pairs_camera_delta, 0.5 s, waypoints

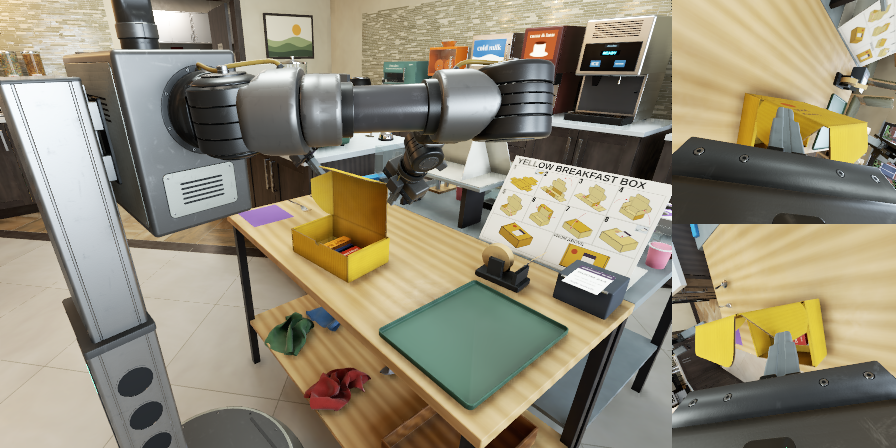R 150 -64 972, -18 46 87, 55 78 -30, 0. L -47 -167 1242, 62 78 8, 52 -34 -78, 0. Base. Camera 1349, -2 -91 -41

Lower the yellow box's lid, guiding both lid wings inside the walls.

R: position x=+33 y=-2 z=+36 rotation rx=+1.6 ry=+0.1 rz=+0.7 grip=+1 | L: position x=+1 y=+0 z=+1 rotation rx=-0.1 ry=+0.0 rz=+0.0 grip=+1 | base forward=+0 left=+0 turn_left=+0.0
